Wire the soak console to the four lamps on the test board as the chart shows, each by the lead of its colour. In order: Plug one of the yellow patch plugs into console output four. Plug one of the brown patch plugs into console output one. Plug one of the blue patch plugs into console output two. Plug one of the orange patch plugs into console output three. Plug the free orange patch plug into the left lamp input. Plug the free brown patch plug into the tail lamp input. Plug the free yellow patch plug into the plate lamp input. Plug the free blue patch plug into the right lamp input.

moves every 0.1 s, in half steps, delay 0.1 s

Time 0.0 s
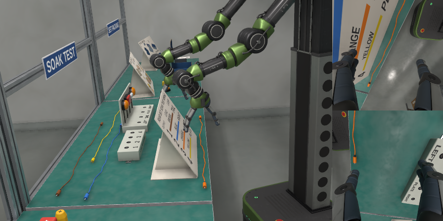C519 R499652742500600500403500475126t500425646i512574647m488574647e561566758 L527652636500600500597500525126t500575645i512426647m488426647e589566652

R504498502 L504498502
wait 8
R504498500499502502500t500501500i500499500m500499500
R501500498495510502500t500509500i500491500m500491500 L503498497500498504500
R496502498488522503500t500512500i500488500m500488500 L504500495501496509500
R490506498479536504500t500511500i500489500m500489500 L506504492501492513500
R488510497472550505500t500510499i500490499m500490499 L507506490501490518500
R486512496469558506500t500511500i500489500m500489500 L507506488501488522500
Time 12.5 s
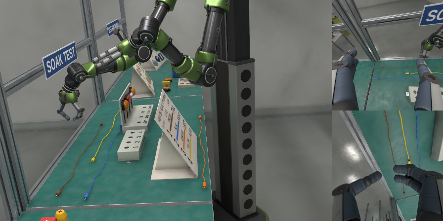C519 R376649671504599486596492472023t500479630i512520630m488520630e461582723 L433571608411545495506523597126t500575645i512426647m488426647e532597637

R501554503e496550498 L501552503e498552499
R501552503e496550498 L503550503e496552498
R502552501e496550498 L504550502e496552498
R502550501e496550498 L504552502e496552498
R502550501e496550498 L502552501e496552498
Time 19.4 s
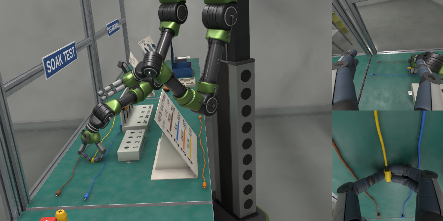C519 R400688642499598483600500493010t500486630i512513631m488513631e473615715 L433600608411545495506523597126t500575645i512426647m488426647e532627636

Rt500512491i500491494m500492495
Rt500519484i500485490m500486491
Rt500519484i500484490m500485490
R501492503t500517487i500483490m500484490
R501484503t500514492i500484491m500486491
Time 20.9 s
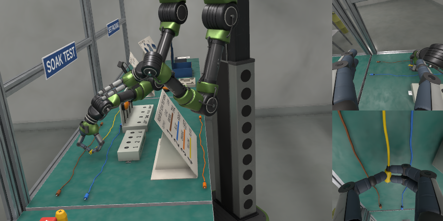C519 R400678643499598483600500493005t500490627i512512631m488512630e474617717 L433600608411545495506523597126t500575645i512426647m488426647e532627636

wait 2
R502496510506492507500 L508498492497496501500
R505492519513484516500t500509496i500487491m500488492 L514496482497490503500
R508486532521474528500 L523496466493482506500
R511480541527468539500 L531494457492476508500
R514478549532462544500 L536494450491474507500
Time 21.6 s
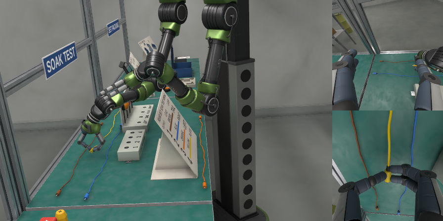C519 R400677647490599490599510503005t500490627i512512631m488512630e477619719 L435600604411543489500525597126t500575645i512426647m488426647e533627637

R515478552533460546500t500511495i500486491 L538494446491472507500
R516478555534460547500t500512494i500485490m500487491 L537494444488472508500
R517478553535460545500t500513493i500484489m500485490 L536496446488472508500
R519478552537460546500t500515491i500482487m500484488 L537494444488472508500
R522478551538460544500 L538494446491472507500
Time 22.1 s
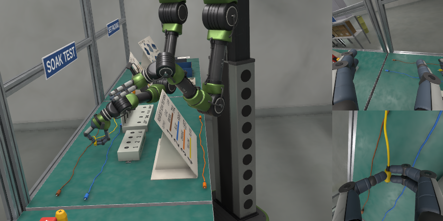C519 R402671658455589507583539540004t500490627i512512631m488512630e492628733 L443599590413536466477532592126t500575645i512426647m488426647e541630640

R526478552540462545500 L539494445491472507500
R527476550540462545500t500514492 L539494445488472508500
R529476549540462545500 L539494445488470508500
R531474550540462543500 L540492445488470508500
R535474550541462541500 L540492445489472506500
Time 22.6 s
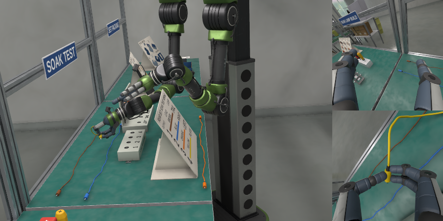C519 R407667668429569513556545569004t500490627i512512631m488512630e501631745 L451598579420529448459537584126t500575645i512426647m488426647e545631643

R540474549544462540500 L540492445489472506500
R547476548544462540500 L540494445489472506500
R554478547545462538500 L540494445489472506500
R563484546545462536500 L543494444488472508500
R572490546546460535500t500513493i500481486m500483487 L543492444488472508500
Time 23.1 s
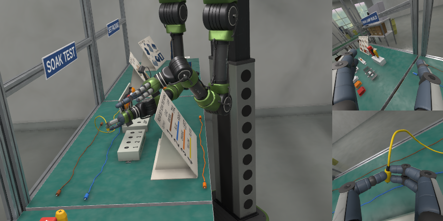C519 R415661678409542507522531593004t500490627i512512631m488512630e512632762 L459596566431521431442541570126t500575645i512426647m488426647e548631646

R585504545547460533500 L543494444489472506500
R595516542549460529500 L540494445489472506500
R597528539546462524500 L539494449489474506500
R590534534542466520500 L536494455490476504500
R571530528531472513500 L531494463491480505500
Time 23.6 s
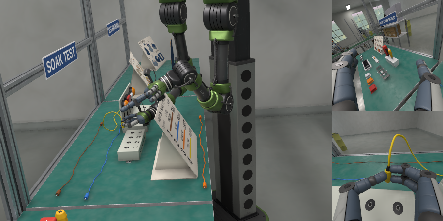C519 R435664687403520489488495599004t500490627i512512631m488512630e522627786 L469595553446511416427543553126t500575645i512426647m488426647e551632649

R551522519522480509500 L525496471494486504500
R528512512 L515498485497492503500
L508498492497496501500
Rt500513494i500481485
hold
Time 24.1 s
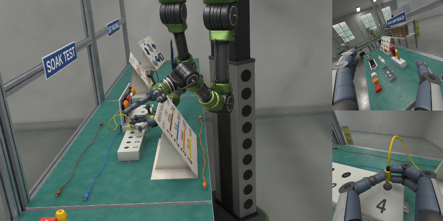C519 R442667689403518482479485597004t500490627i512512631m488512630e523625791 L472594549452507413423543546126t500575645i512426647m488426647e551632649

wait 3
R502500501
hold
R503500499
hold
hold
Rt500512494i500481484m500483486
hold
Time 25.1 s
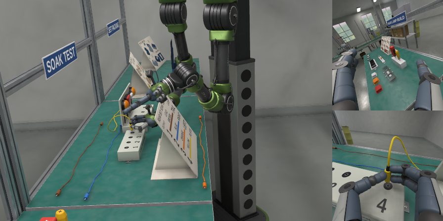C519 R442667689403518482480485597005t500490628i512512631m488512630e522625791 L472594549452507413423543546126t500575645i512426647m488426647e551632649

hold
R500502504498500499500
R500506506496500498500
R500510506
R500514504
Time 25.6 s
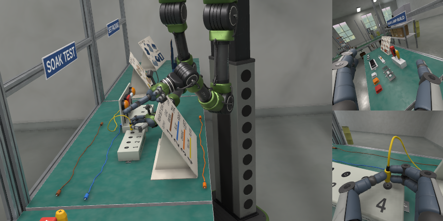C519 R442668689403518482479486597005t500490628i512512631m488512630e523625791 L472594549452507413423543546126t500575645i512426647m488426647e551632649

R501514503t500512495
R502514501
R502514501
R501518503
R501520503
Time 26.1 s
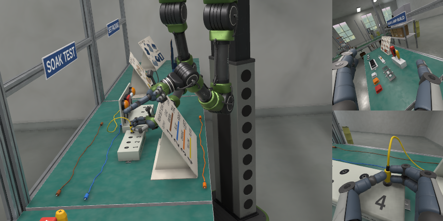C519 R442670689403518482479487597005t500490628i512512631m488512630e522625790 L472594549452507413423543546126t500575645i512426647m488426647e551632649

R501524503
R502526501
R500522500t500518486i500484490m500485491
hold
hold
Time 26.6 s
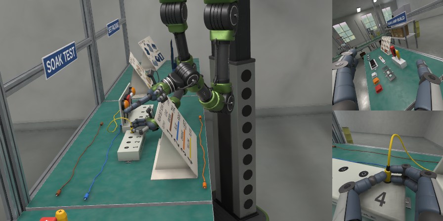C519 R442672689403517482480487597005t500491627i512513630m488512630e522626789 L473594550452507413422543546126t500575645i512426647m488426647e551632649

R499518502
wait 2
R497506501
R497496501
R497494501
hold
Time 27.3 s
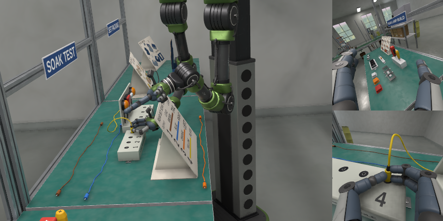C519 R442672689403518482480487597004t500491627i512512630m488512630e522626790 L472594549452507413423543546126t500575645i512426647m488426647e551632649

R497496501
hold
hold
R501498503500500500500
hold
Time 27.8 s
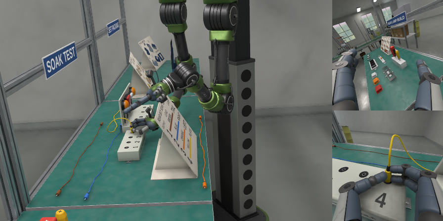C519 R442672689403518482479487597004t500491626i512512630m488512630e522625790 L472594549452507413423543546126t500575645i512426647m488426647e551632649

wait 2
Rt500510493i500490494m500490494
Rt500502499i500498499m500498499
Rt500499500i500501500m500501500
Rt500498500i500502500m500503500
Rt500497500i500503500m500504500
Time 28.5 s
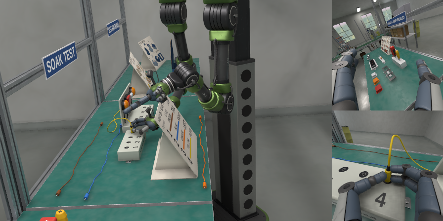C519 R442672689403518482479487597007t500489627i512514631m488512631e522625790 L472594549452507413423543546126t500575645i512426647m488426647e551632649

Rt500494500i500506500m500507500
Rt500492502i500506500
R502500501t500492502i500504500
Rt500496502i500501500
hold
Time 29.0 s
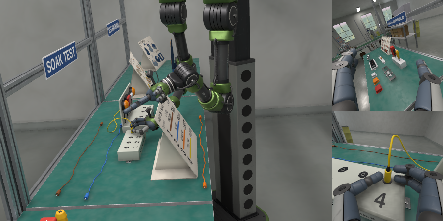C519 R442672690403519482479487597021t500481628i512520631m488519631e522625790 L472594549452507413423543546126t500575645i512426647m488426647e551632649

hold
hold
R512496503
R524490506499500502500
R550484510
R565474516498502499500
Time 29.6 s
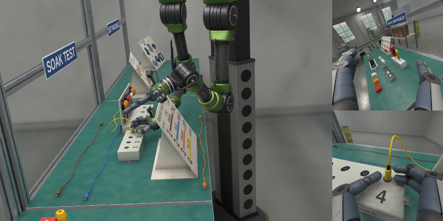C519 R445670690403518482480487597023t500480629i512520631m488520631e520625793 L472594549452507413423543546126t500575645i512426647m488426647e551632649

R552446531487510490500
R520416545475520481500
R477400549463532474500
R446400545458540471500
R422416535454544470500
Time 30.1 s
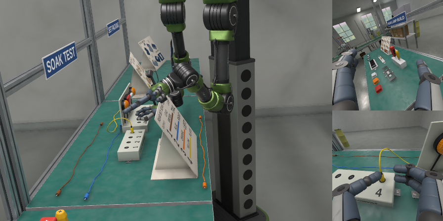C519 R448655698405529493494506600023t500480629i512520631m488520631e519620802 L472594549452507413423543546126t500575645i512426647m488426647e551632649

R410434523453544472500
R400458510453544472500
R393478503453544472500
R389496496454546470500
R386508491457546469500
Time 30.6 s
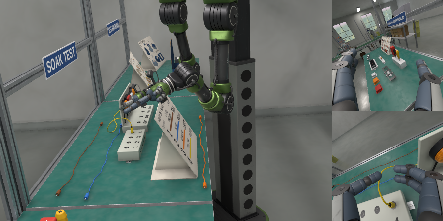C519 R429647701413548508527534590023t500480629i512520631m488520631e526625789 L472594549452507413423543546126t500575645i512426647m488426647e551632649

R387520485460548466500
R389526479461548464500
R391530476464548463500
R393534475464548461500
R395538471467548460500
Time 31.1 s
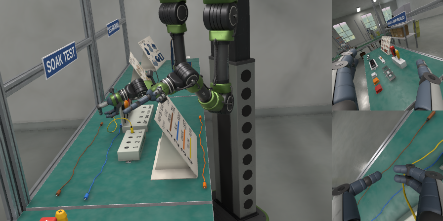C519 R403654697436575518568544559023t500480629i512520631m488520631e510632758 L472594549452507413423543546126t500575645i512426647m488426647e551632649

R398540470467548460500
R400540469470548459500
R402540470470550459500
R404538470470550459500
R405538473468550458500
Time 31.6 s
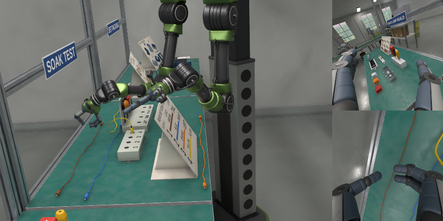C519 R383663690469593517594528521023t500480629i512520631m488520631e484627737 L472594549452507413423543546126t500575645i512426647m488426647e551632649

R409536475468548458500
R412534476469548461500
R422530478470546463500
R435524484472542469500
R453518489478534475500
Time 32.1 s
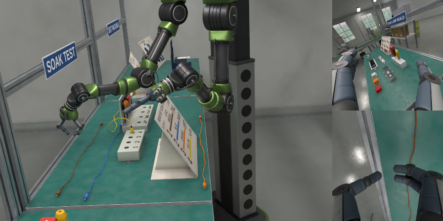C519 R367671684498600502599503486023t500480629i512520631m488520631e462614727 L472594549452507413423543546126t500575645i512426647m488426647e551632649

R467510495484524482500
R484504497489514489500
R493500501
hold
hold
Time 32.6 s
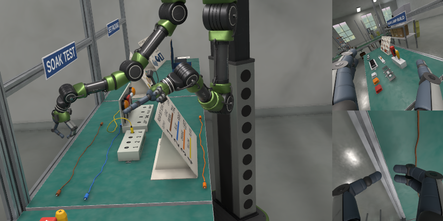C519 R361673682508599492596490473023t500480629i512520631m488520631e448603724 L472594549452507413423543546126t500575645i512426647m488426647e551632649

hold
B500501501
B503506504
B509516511
B516528519
B521538526
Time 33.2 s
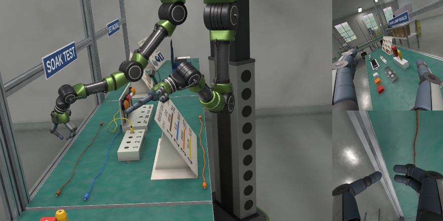C519 R361673675508599492596490475023t500480629i512520631m488520631e448603719 L475593545454507412422543544126t500575645i512426647m488426647e552632646

B525547532
B528553536
B529557538
B529557539
B528555538
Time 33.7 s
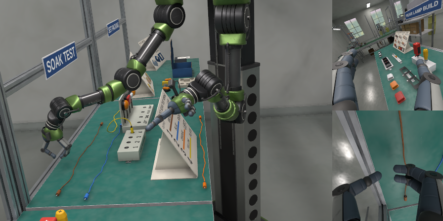C519 R369673613510599494599490489023t500480629i512520631m488520631e449603668 L500594500467507406416543533126t500575645i512426647m488426647e563632612

B526550535
B523544530
B518535524
B513524517
B507512509
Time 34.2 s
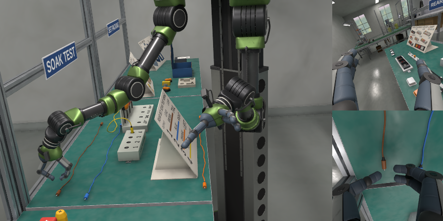C519 R380673573510599495599490498023t500480629i512520631m488520631e454603638 L522595472476508403413543525126t500575645i512426647m488426647e572632592

hold
hold
hold
hold
hold
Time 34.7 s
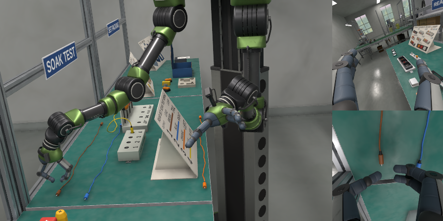C519 R381673571510599494599490499023t500480629i512520631m488520631e454603633 L523594472477507403413543524126t500575645i512426647m488426647e573632589

hold
hold
hold
R500500506
R495516513496502505500
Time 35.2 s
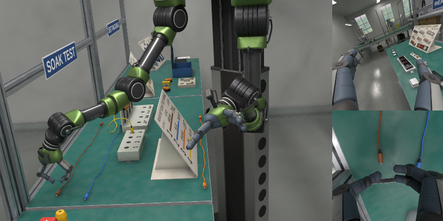C519 R381673570510599495599490499023t500480629i512520631m488520631e454603633 L523594471477507403413543524126t500575645i512426647m488426647e573632588

R491536520491506507500
R488552528487508510500
R486554529486508512500
R490554524486508512500
R496548514486508512500
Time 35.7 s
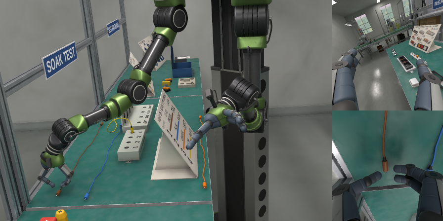C519 R378682574503599487600496495023t500480629i512520631m488520631e457608638 L523594471477507403413543524126t500575645i512426647m488426647e573632588

R500538506490506509500
R503528503
R502514501
hold
hold
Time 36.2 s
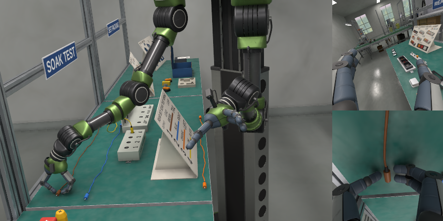C519 R378688575499598482600500493023t500480629i512519630m488520631e458610639 L523594471477507403413543524126t500575645i512426647m488426647e573632588

hold
Rt500505500i500495500m500495500
R501500503
Rm500495500
R501500503t500505501i500496501m500495500
Ri500496501m500495500
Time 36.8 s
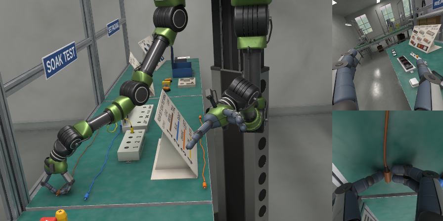C519 R378688574499598483600500493013t500484629i512515630m488515631e458609639 L523594471477507403413543524126t500575645i512426647m488426647e573632588

Rt500505500i500495500m500495500
Rt500501500i500499500m500499500
Rt500508494i500495496m500494496
Rt500516488i500489493m500488492
Rt500520483i500485490m500484489
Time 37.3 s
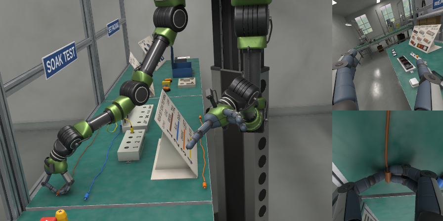C519 R378688575499598483600500493006t500489628i512512630m488512630e458609639 L523594471477507403413543524126t500575645i512426647m488426647e573632588

R501494503t500515489i500488493m500487492
R501486503t500512492i500489494m500488493
R499474502500500496500
R499462502499500493500
R498452504499500491500
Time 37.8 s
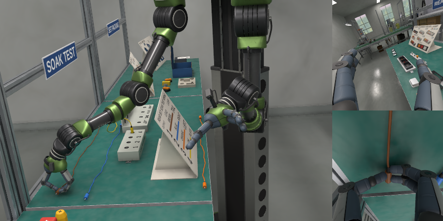C519 R378685575501598482600498493004t500491626i512512630m488512630e458610640 L523594471477507403413543524126t500575645i512426647m488426647e573632588

R498448504499500491500
R498456504
R499472502500500496500
hold
hold
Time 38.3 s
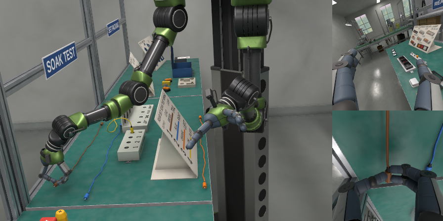C519 R378678575505598482600493493004t500491626i512512630m488512631e457609640 L523594471477507403413543524126t500575645i512426647m488426647e573632588

hold
hold
R512482492509496495500
R526470480517490490500
R546470467527482487500
R562484467532476485500
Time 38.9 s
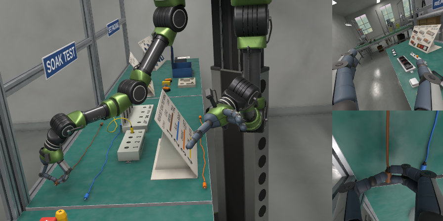C519 R381675572510599490599490497004t500491626i512512630m488512631e456606636 L523594471477507403413543524126t500575645i512426647m488426647e573632588

R565506475530476486500
R556520487524480489500
R536522496
hold
hold
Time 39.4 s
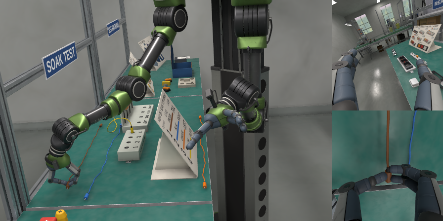C519 R391677569517598508598482507004t500491626i512512630m488512631e456601629 L523594471477507403413543524126t500575645i512426647m488426647e573632589

hold
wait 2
R501488503e497486497 L501488503e499490497
R501472503e497470497 L501472503e499474497
R501452503e499454497 L501452503e498458495
R501438503e498448499 L501438503e497448492
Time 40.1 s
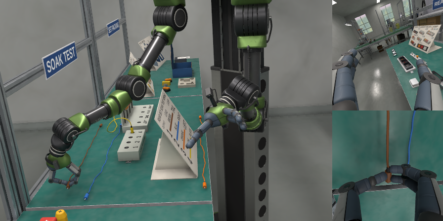C519 R391675569517598508598482507004t500491626i512512630m488512631e456598629 L523592471477507403413543524126t500575645i512426647m488426647e573629588

R503434503e498446499 L501434503e498446490
R503440503e499444497 L501440503e498446495
R501444503e497442497 L501444503e499446497
R501448503e495440496 L501450503e500446500
R501460503e494438493 L501460503e502450505
